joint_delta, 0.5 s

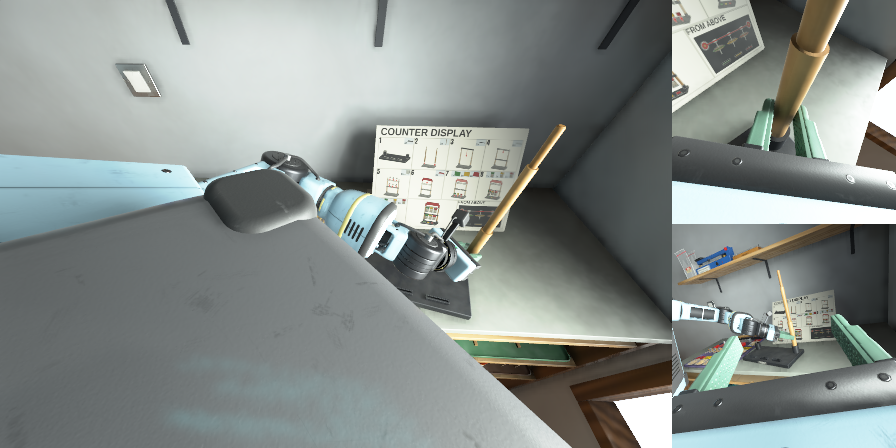R joints -4 46 29 109 146 -69 106, 362 -366 293, 40 90 18, 91 -40 -1, 101. L joints 74 41 -91 113 1 -58 -98, 545 114 111, 85 -24 -47, -28 -96 -1, 23. Torso joints 501. Base. Head 50 47. Camera 86 61 575, 43 52 -74, 77 -64 0

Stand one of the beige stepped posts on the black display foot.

L484497497487478511511478 B500500500 E499500
